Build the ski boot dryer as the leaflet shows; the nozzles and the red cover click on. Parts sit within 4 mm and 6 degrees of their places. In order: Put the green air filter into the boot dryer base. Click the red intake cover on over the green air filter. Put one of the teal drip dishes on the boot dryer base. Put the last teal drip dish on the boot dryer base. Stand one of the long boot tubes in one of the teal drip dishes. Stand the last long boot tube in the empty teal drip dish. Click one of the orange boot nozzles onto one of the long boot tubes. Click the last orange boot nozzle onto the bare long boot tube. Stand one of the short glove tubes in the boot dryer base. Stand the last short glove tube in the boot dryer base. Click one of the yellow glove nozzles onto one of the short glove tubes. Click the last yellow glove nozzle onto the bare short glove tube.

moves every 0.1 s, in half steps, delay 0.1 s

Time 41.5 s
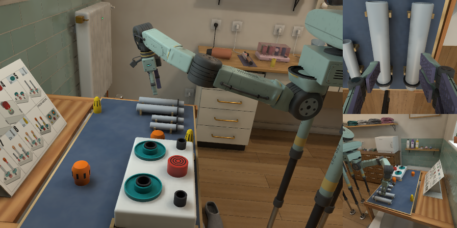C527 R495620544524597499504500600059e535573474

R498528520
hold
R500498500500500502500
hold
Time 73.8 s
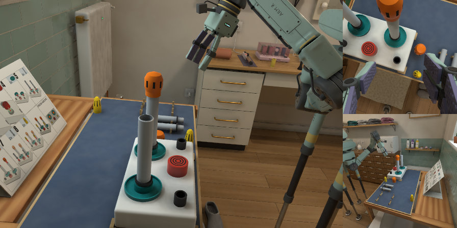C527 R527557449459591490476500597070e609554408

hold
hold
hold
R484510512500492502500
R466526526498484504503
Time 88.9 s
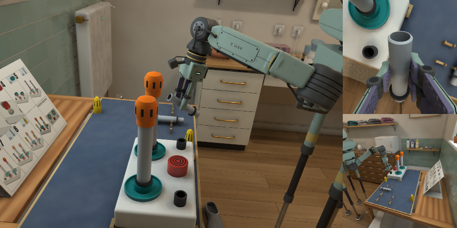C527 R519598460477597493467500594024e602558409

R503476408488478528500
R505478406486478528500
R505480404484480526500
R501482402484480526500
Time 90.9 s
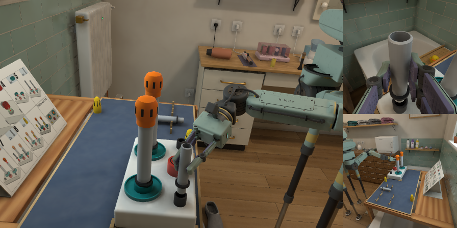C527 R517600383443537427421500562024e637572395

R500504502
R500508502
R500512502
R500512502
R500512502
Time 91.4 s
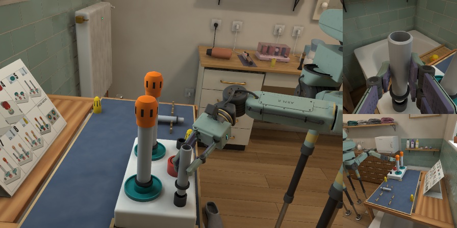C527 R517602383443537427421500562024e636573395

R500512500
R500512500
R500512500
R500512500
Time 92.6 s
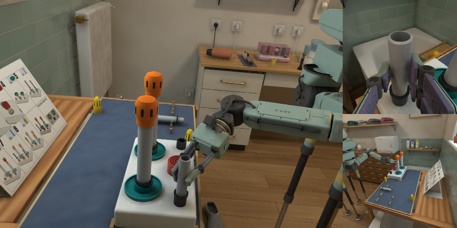C527 R517609383443537427421500562024e636577394

R502500502500500500520
hold
hold
hold
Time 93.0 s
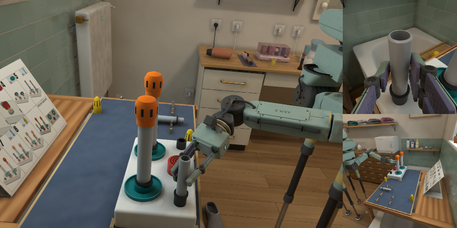C527 R518609383443537427421500562032e636578394

hold
hold
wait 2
R516490520e508486502
R531478544502502500500e518476504
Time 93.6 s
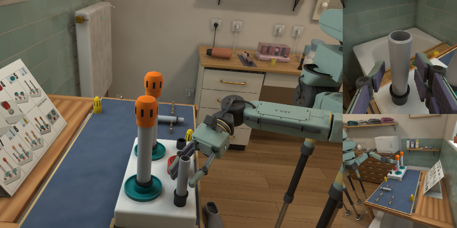C527 R518609383443537427421500562044e636577394

R533472564510508492500
R525474574518514484500
R515476576522518480500
R509478572522518478500
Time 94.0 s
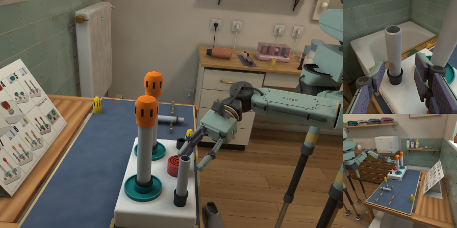C527 R524603398441547435426500567045e640571395

R505482572524520476500
R501486572522520476500
R497488576522520474500
R493492578520520474500e458476511
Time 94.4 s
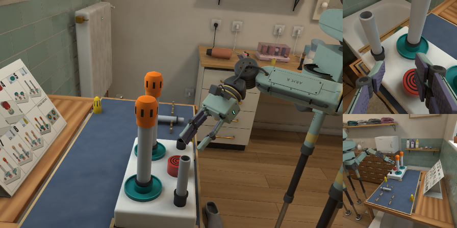C527 R525600413442566453436500577045e637566397

R489496582520520472500
R487498586518520472500
R485502590518518472500
R483504594516518472500
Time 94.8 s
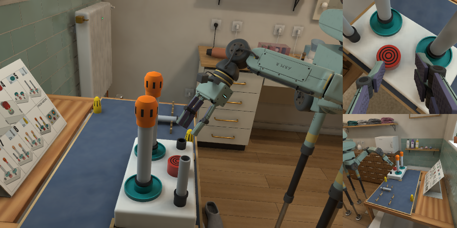C527 R523599431452583471448500585045e624562400

R479506596516518470500
R477508598514518470503
R475510600514518470500
R475510602512520470500
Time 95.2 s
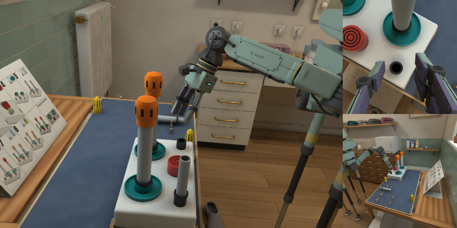C527 R518601451468594486459500591047e605560407

R475512602512520468500
R477514602510518468500
R479520598510518470500
R479524598508520470500
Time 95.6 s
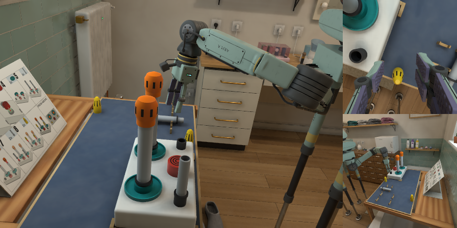C527 R513603473490599497472500596047e585561420

R479528596506520470500
R481532592504520470500
R483544590504522468500
R487554586504522470500
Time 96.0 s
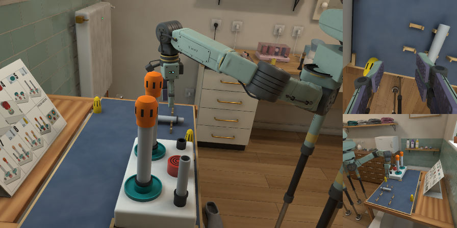C527 R509610493514599502488500599047e567566438

R491564580502522472500e445530591
R493570576500520474500e455522593
R493564554500514482500e469516572
R496554534500510490500
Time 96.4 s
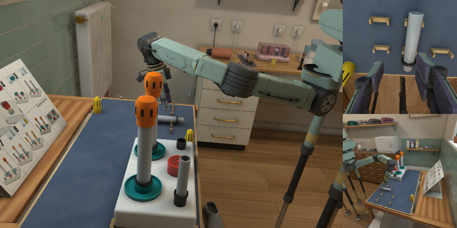C527 R507622508533595500501500600048e558571454

R498532512
R500512504500500500500
hold
hold
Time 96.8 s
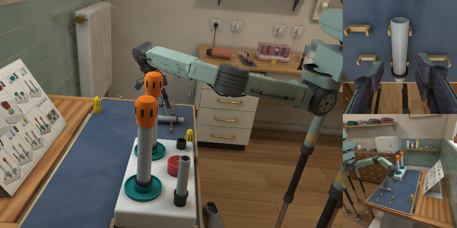C527 R506629513537593498506500600048e555574460

R498514500
R500530498500502500497
R500540498
R500540500
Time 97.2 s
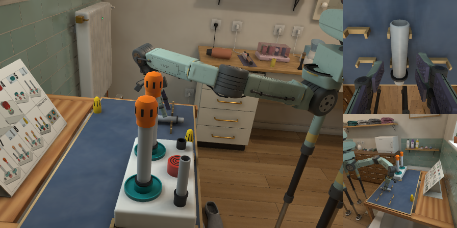C527 R506633513537593498506500600044e555577459

R500532500
R500524500500500500476
R500514500
R500506500
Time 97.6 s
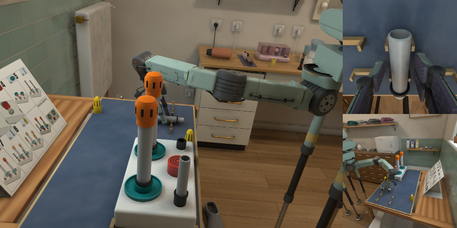C527 R506639513538593498506500600041e555579459

R500502500
hold
hold
R500472498500500502494
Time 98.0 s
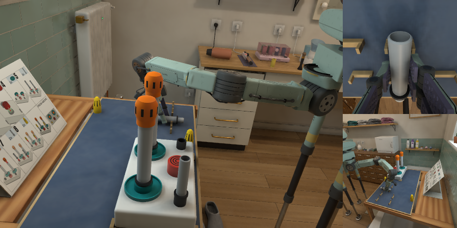C527 R506640513538593498506500600025e555580459

R498446494500500506500
R496434482502500520500
R492442470502500530500
R490448466504502536500
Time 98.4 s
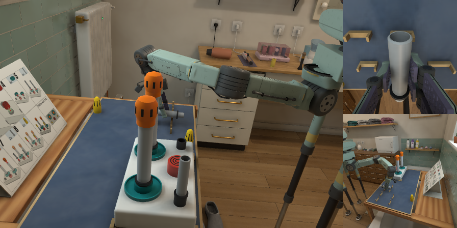C527 R506630510528596498507500600024e559571452

R490454466503502536500
R493456464503502536500
R495458462503502536500e549474433
R497462460503502536500e549494429
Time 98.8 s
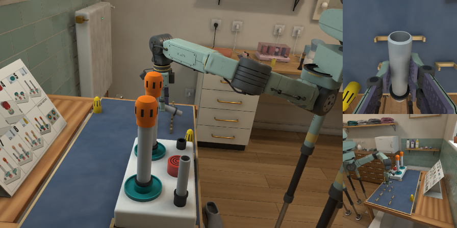C527 R504620502501600500508500600024e569563437

R499464458503502536500e553500429
R503466456503502536500e555510427
R505468452503502538500e559520425
R507470450503500538500e565520427
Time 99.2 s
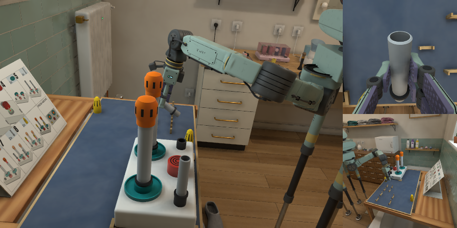C527 R504612493474596503510500600024e581564422

R509472446503500536500
R513474446503502536500
R513476444503502536500
R515478444505502536500
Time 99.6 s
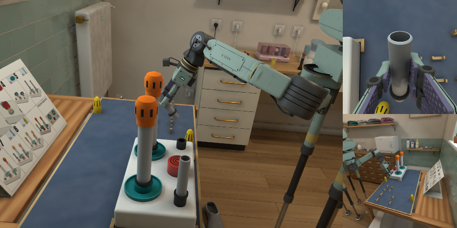C527 R506606482448585506511500599024e597568408

R517478440505502536500
R521478438503500536500
R523478436503500536500
R525478430503502538500
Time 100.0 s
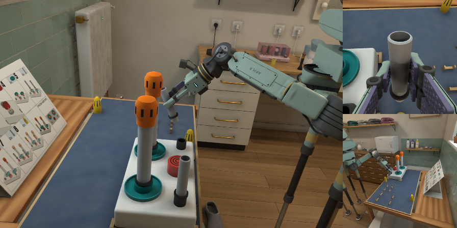C527 R509602471429570508511500599024e612574399

R529478424505502536500
R539482415506502534500
R545488415504502532500
R537508433502502524500e608580504
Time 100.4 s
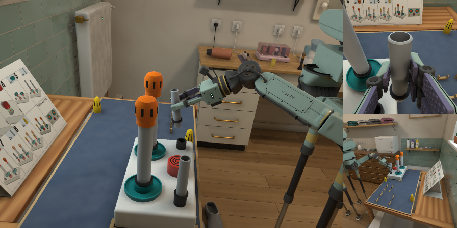C527 R517597452412546512513499599024e644596392

R525524452502502514500e578560509
R510520478e538530505
R504508494500500500500e514510500
hold
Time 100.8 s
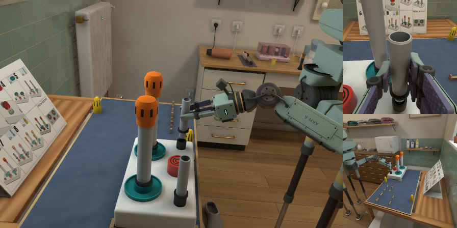C527 R522600444408537513514500599024e654604394

hold
R498502500500500500500
R498504500
R498508502500500502500
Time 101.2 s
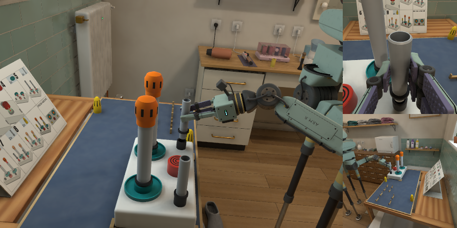C527 R522601444408538513514500599024e654605394

R498510502
R498512500
R500512500
R500512500
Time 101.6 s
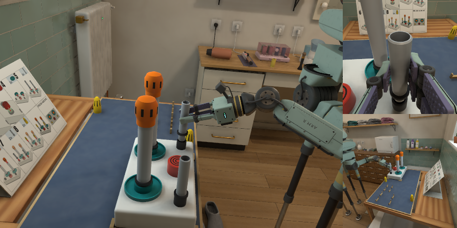C527 R522603444408537513514500599024e653607394

R500512500
R500512500
R500512500
R500512500
